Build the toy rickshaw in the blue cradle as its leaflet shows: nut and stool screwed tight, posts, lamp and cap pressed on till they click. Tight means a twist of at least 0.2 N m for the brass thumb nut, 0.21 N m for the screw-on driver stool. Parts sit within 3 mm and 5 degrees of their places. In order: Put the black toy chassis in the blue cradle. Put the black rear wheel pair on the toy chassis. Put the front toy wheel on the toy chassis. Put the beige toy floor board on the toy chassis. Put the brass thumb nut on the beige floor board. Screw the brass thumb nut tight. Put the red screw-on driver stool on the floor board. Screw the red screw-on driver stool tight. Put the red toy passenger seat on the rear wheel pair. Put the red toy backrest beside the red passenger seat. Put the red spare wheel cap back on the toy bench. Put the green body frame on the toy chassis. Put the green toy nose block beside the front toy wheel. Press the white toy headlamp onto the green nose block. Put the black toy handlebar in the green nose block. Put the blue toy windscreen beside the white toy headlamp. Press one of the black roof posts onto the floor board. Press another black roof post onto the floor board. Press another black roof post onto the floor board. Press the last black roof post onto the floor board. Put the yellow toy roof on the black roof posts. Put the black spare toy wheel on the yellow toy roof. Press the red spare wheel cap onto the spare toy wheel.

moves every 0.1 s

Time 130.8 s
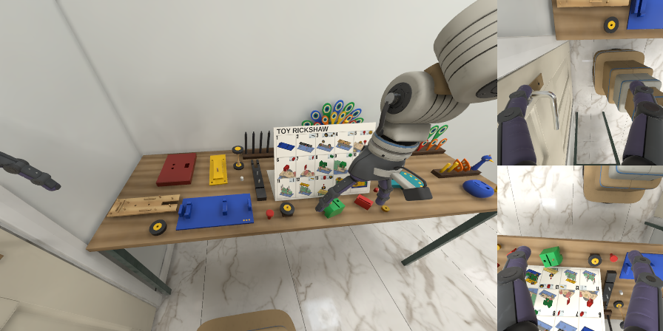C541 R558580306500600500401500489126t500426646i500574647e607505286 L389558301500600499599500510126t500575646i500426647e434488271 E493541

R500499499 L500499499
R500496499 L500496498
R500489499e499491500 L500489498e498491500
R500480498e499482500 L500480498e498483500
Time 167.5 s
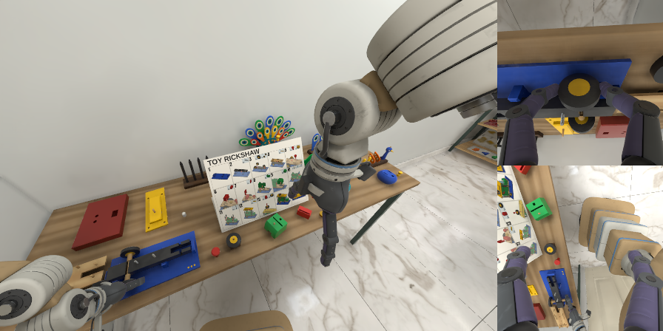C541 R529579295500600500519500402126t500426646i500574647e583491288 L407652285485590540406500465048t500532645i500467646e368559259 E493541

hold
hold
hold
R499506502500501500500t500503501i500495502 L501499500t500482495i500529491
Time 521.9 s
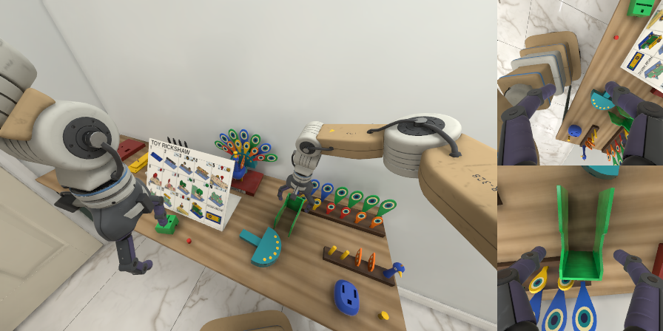C542 R544638347500600500416500554091t500446646i500553647e575544310 L454581287501600500498500600065t500542646i500460647e402498274 E493541

R500504498
R499510498
R498516498
R497517499501501500500
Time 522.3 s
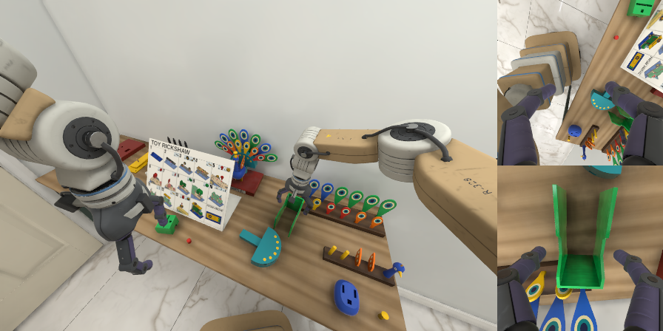C542 R544643347500600500416500554091t500446646i500553647e574546310 L454581287501600500498500600065t500542646i500460647e402498274 E493541

R498517498
R499514498
R500510499
R500506499
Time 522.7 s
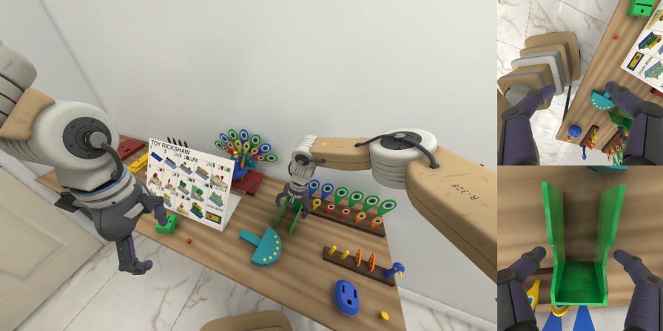C542 R543649347500600500416500555091t500446646i500553647e572551310 L454581287501600500498500600065t500542646i500460647e402498274 E493541

hold
hold
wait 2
Rt500506500i500496500
hold
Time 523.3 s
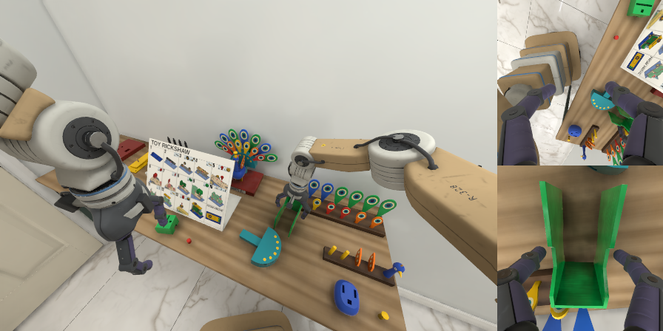C542 R543649347500600500416500555089t500447646i500553647e572551309 L454581287501600500498500600065t500542646i500460647e402498274 E493541

Ri500496500
Ri500496500
Ri500496500
Rt500501500i500496500
Rt500502500i500496500
Rt500503500i500495500
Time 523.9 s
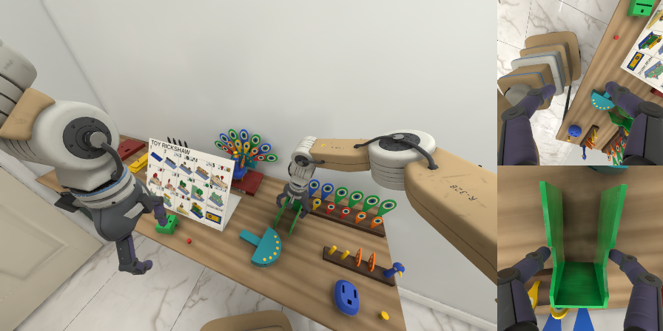C542 R543649347500600500416500555077t500453646i500546647e572551309 L454581287501600500498500600065t500542646i500460647e402498274 E493541

Rt500503500
Ri500495500
Rt500503500i500495500
R501499498t500504500i500500499
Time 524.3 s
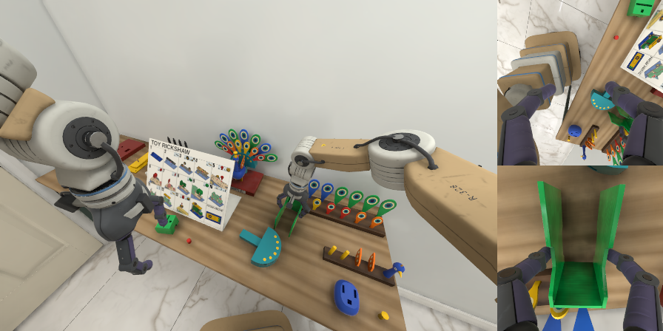C542 R543649347500600500416500555068t500456646i500541647e572551309 L454581287501600500498500600065t500542646i500460647e402498274 E493541

Rt500504500i500501500
Rt500506499i500489499
Rt500519497i500467493
Rt500532491i500450481
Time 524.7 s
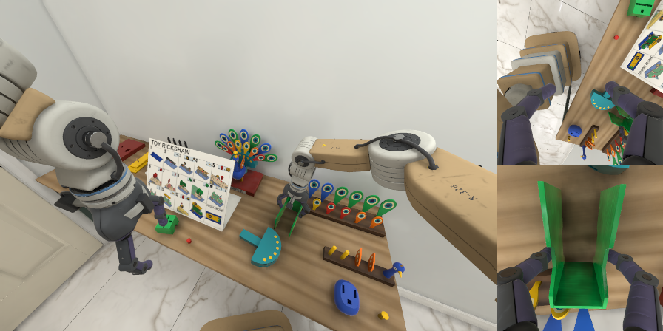C542 R543649347500600500416500555064t500458646i500539646e572551309 L454581287501600500498500600065t500542646i500460647e402498274 E493541

Rt500536489i500447478
Rt500539488i500447477
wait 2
R500493499
R500487498500499500500
R499480494500495500500
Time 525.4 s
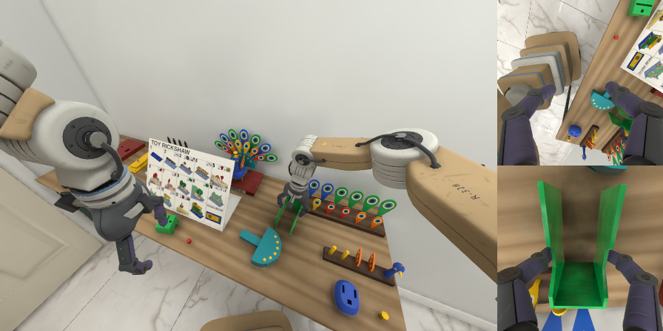C542 R543647347500600501416500554063t500459646i500539646e573550309 L454581287501600500498500600065t500542646i500460647e402498274 E493541

R497474487500488500500
R494470477500477500500
R492470467499467500500
R489471460499460499500e509472499
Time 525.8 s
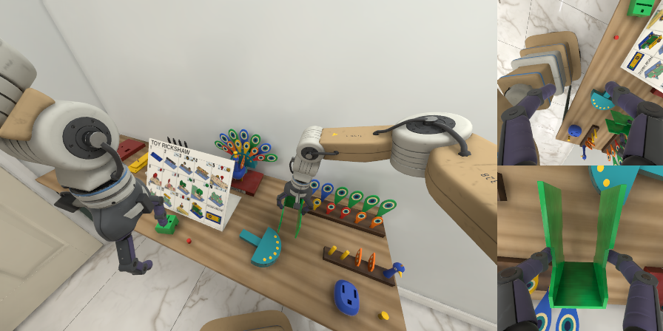C542 R541637339500600501404499527063t500459646i500539646e579542309 L454581287501600500498500600065t500542646i500460647e401498274 E493541

R488471457499456499500
R488472456499455499500
R488472455499455500500
R488472456499455500500
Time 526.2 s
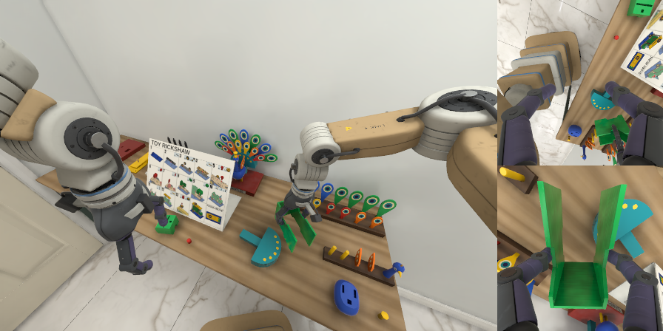C542 R536626322500600501406500466063t500459646i500539646e582531308 L454582287501600500498500600065t500542646i500460647e402498274 E493541

R489472457499455500500e495476496
R488472457499455499500e490475496
R489474459499459499500e488476495
R492481470499469499500
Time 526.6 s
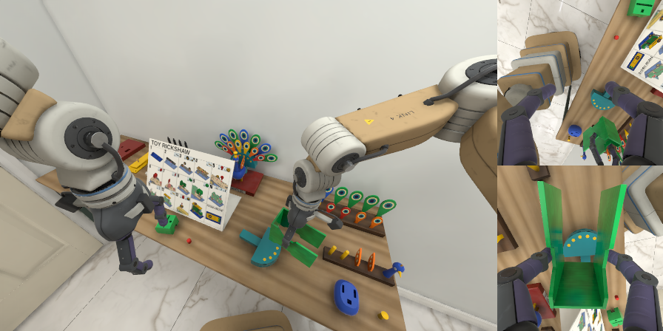C542 R531615306500600501443501418063t500459646i500539646e579521306 L454581287501600500498500600065t500542646i500460647e402498274 E493541

R494486479499478500500
R497493489499489500500
R499497495
hold
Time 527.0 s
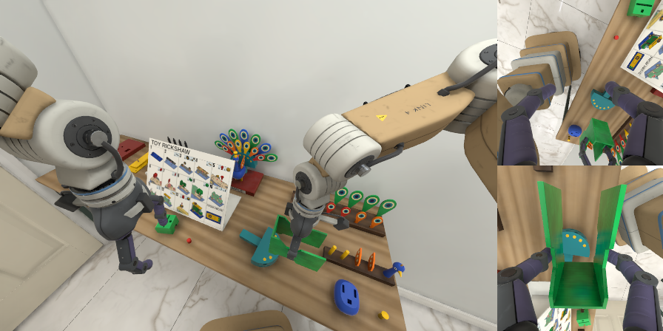C542 R530611300500600500460501408063t500459646i500539646e577518306 L454581287501600500498500600065t500542646i500460647e402498274 E493541

hold
hold
B501503500
B503507500
B506512500
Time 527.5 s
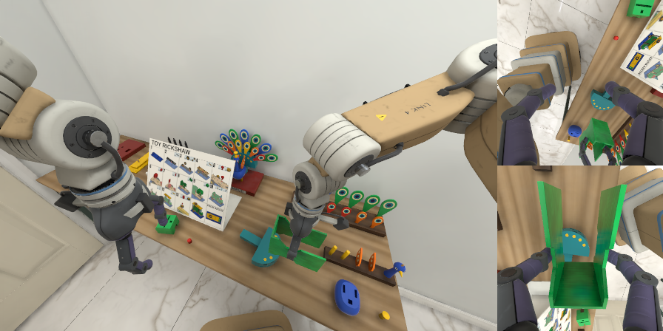C541 R529611301500600500460500408063t500459646i500539646e576518306 L453581287501600500498500600065t500542646i500460647e401498274 E493541

B509518500
B512523500
L498499499500500500500 B514528500
B516533500
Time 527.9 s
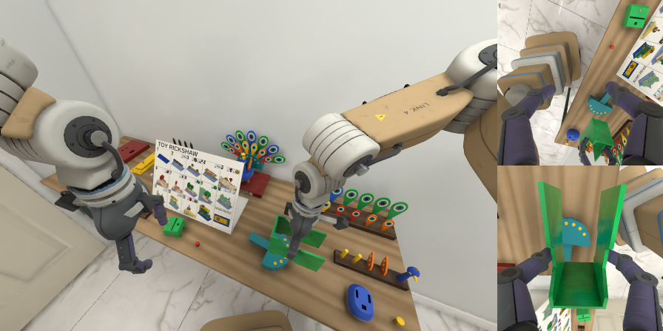C542 R529611301500600500460500408063t500459646i500539646e577518306 L453581287500600500498500600065t500542646i500460647e401498274 E493541

B518538500
B521543500
B524547499
B525550499
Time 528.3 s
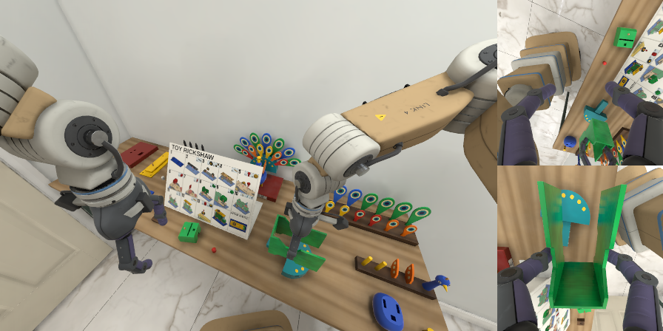C541 R529611301500600500460500408063t500459646i500539646e577518306 L453581287500600500498500600065t500542646i500460647e401498274 E493541

B527555500
B528557500
B530561500
L500499498 B531564500
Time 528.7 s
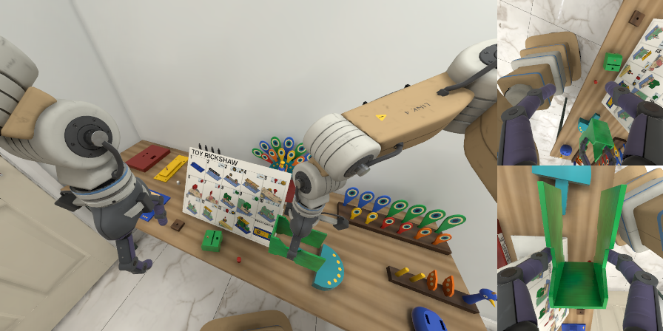C541 R529611301500600500460500408063t500459646i500539646e576518306 L453581287500600500498500600065t500542646i500460647e401498274 E493541

B532565500
B533567500
B534569499
B534570499
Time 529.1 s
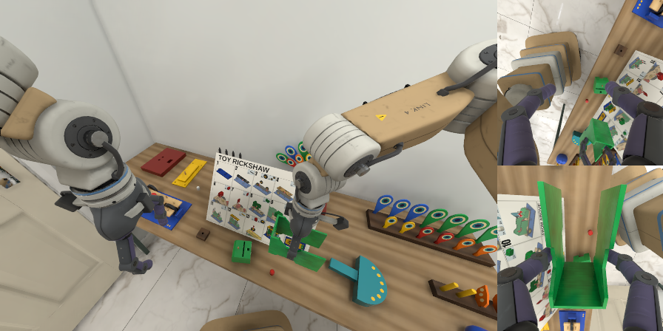C542 R530611301500600500460500408063t500459646i500539646e577518306 L454581287500600500498500600065t500542646i500460647e402498274 E493541

B535571500
B535571500
B535571500
B535571500
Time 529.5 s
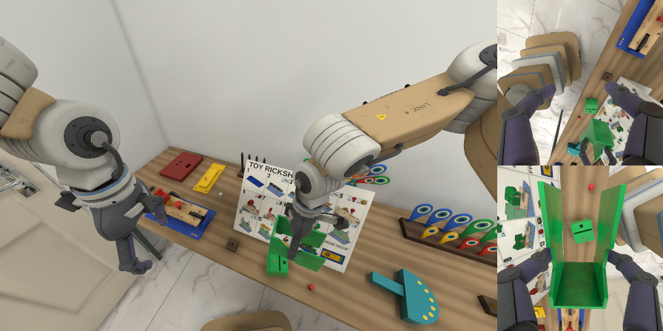C542 R530611300500600500460500408063t500459646i500539646e577518306 L454581287500600500498500600065t500542646i500460647e402498274 E493541

B534569500
B534568499
B533567499
B531563500
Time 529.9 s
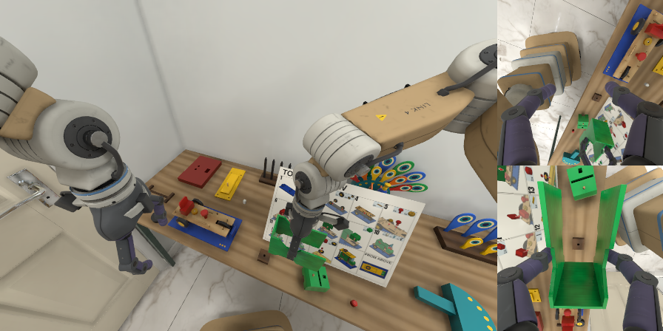C542 R530611300500600500460500408063t500459646i500539646e578518305 L454581287501600500498500600065t500542646i500460647e402498274 E493541

B530561500
B528556500
B526554500
B524550500
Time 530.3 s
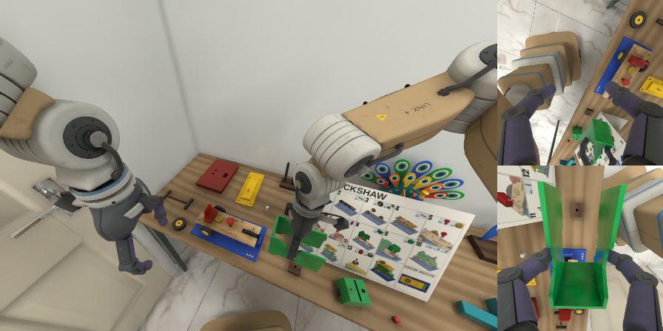C542 R530611300500600500460500408063t500459646i500539646e578518305 L454581287501600500498500600065t500542646i500460647e402497274 E493541

B523547499
B521542499
B518537500
B516532500
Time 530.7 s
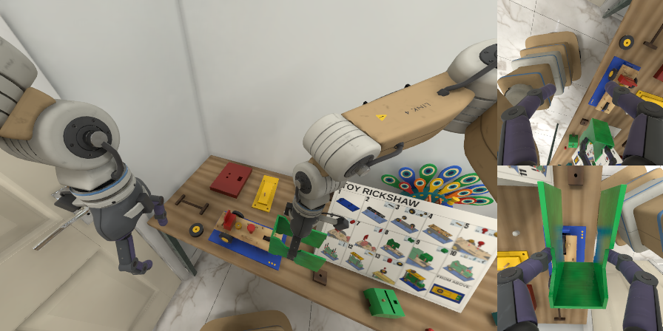C542 R530611300501600500460500408063t500459646i500539646e578518305 L454581287501600500498500600065t500542646i500460647e403497273 E493541

B514528500
B511523500
B508517500
B506512500
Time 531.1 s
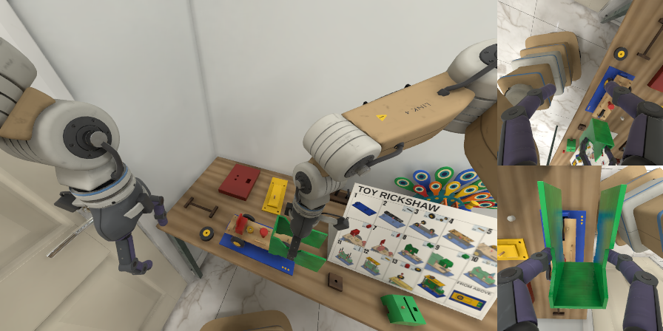C542 R530611300501600500460500408063t500459646i500539646e578518305 L454581287501600500498500600065t500542646i500460647e403497273 E493541

hold
hold
hold
R495499504
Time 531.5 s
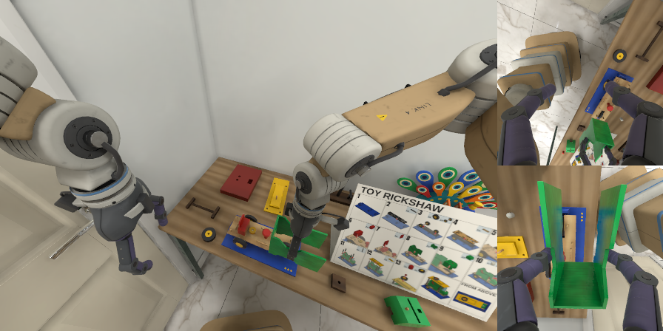C542 R530611300500600500460500408063t500459646i500539646e577518306 L454581287500600500498500600065t500542646i500460647e402497274 E493541

R486499512
R476499522
R467499531
R462500536
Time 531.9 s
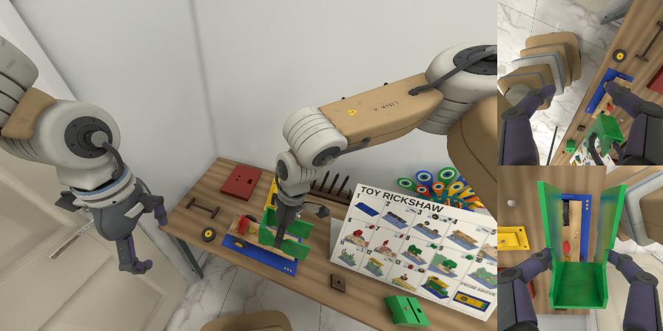C542 R521612309501600500460500408063t500459646i500539646e569519307 L454581287500600500498500600065t500542646i500460647e402498274 E493541

R460500537501499501500
R464501533
R470503528
R480505519
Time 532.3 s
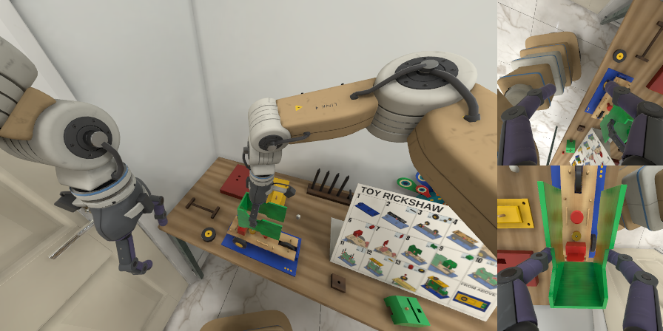C542 R506613323500600499461499408063t500459646i500539646e554522306 L454581287500600500498500600065t500542646i500460647e402497274 E493541

R489505510
R496503503
R500500500
hold
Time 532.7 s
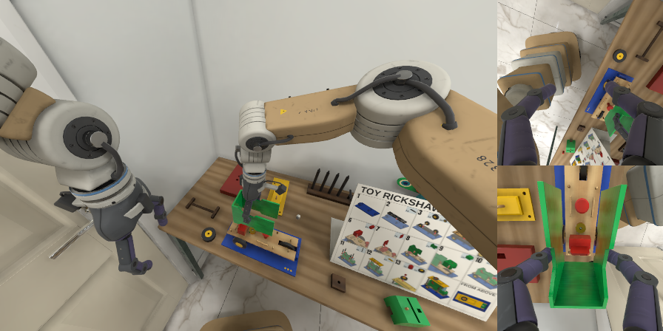C542 R503615326500600500461500408063t500459646i500539646e550524306 L454581287500600500498500600065t500542646i500460647e402497274 E493541

hold
R501500499
R500503498501501501500
R500508497
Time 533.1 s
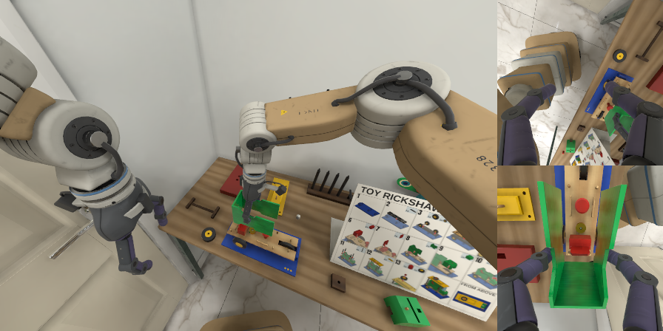C542 R503615326499600501460500408063t500459646i500539646e550525306 L454581287501600500498500600065t500542646i500460647e402497274 E493541

R500511497500501501500
R501514498500501501500
R501515499
R501516499
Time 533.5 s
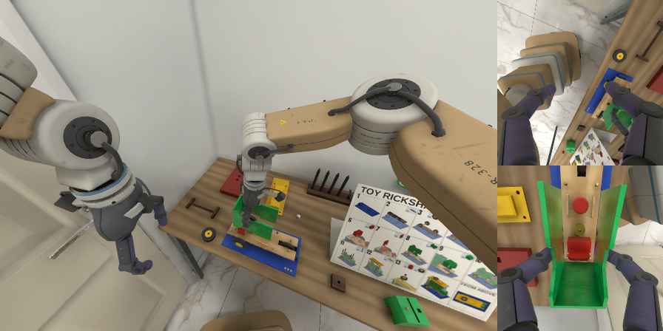C542 R503621326498600501459500409063t500459646i500539646e550529307 L454581287501600500498500600065t500542646i500460647e402497274 E493541

R501516499
R501517498
R501516499
R501513499e496507500
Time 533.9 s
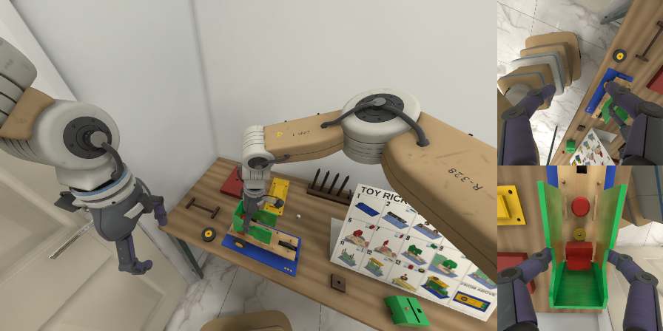C542 R503629326498600501459500409063t500459646i500539646e549534307 L454581287501600500498500600065t500542646i500460647e402497274 E493541

R501508499
R501503498
R501501498
hold
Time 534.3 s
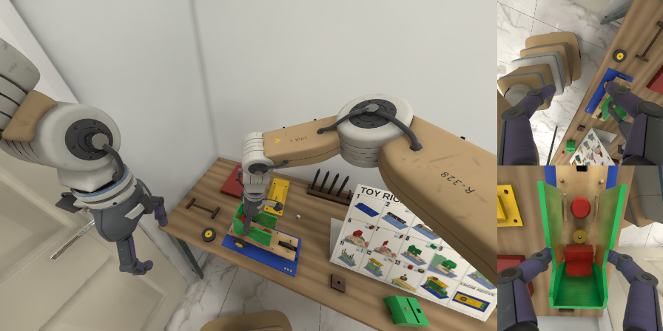C542 R503632326498600501459500409063t500459646i500539646e549535307 L454582287501600500498500600065t500542646i500460647e402498274 E493541

hold
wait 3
R501500499
R501502499
R501504499
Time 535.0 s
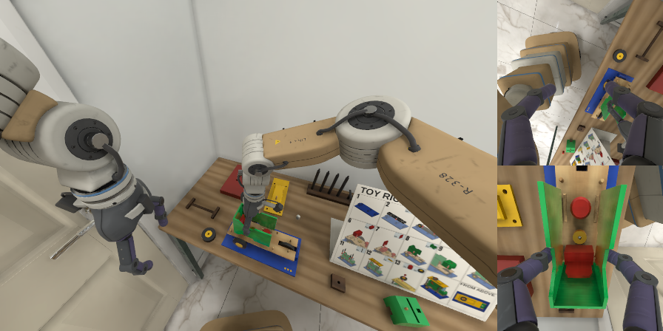C542 R503633326498600501459500409063t500459646i500539646e548536307 L454582287501600500498500600065t500542646i500460647e402498274 E493541

R501504499
R501504499
R501504499
R501503499
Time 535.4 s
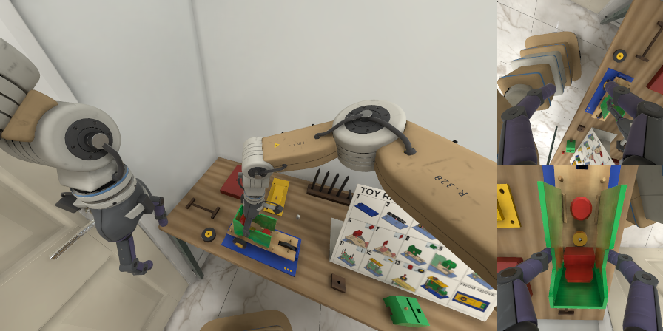C542 R503635326498600501459500409063t500459646i500539646e548537307 L454582287501600500498500600065t500542646i500460647e402498274 E493541

R501502499
R501502499
hold
hold
R501498499
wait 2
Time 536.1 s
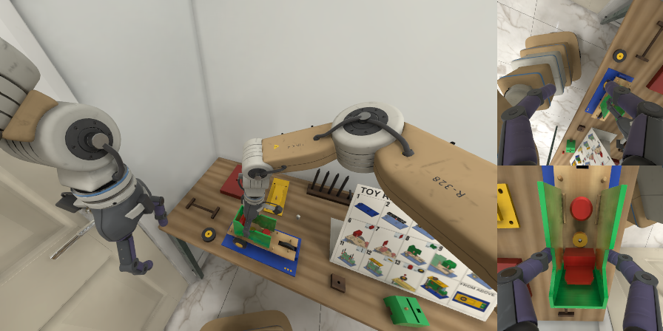C542 R503636326498600501459500409063t500459646i500539646e548538308 L454582287501600500498500600065t500542646i500460647e402498274 E493541

hold
R501499499t500533491i500453482
Rt500514498i500478496
Rt500499500i500501500
Rt500497500i500503500
Rt500496500i500504500
Rt500487500i500513500
Rt500489500i500514500
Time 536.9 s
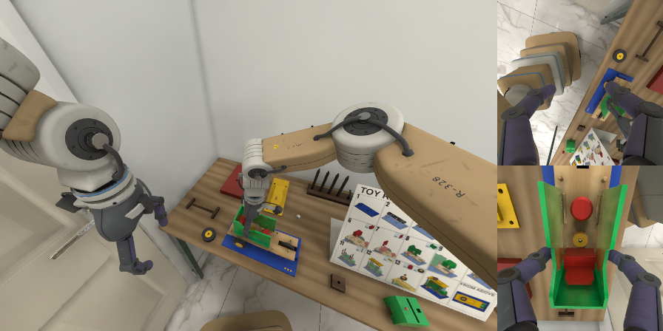C542 R503636326498600501459500409075t500453646i500545646e548538307 L454582287501600500498500600065t500542646i500460647e402498274 E493541

Rt500493500i500509500
Rt500499500
Ri500499500
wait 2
R500499498
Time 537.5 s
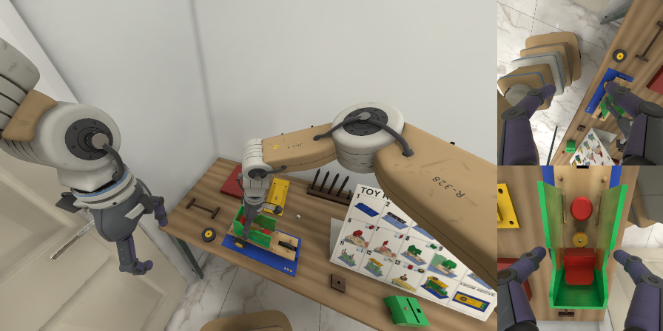C542 R503636326498600501459500409090t500446646i500553646e548538307 L454582287501600500498500600065t500542646i500460647e402498274 E493541

R500496498
R500491499
R501482499
R502475499
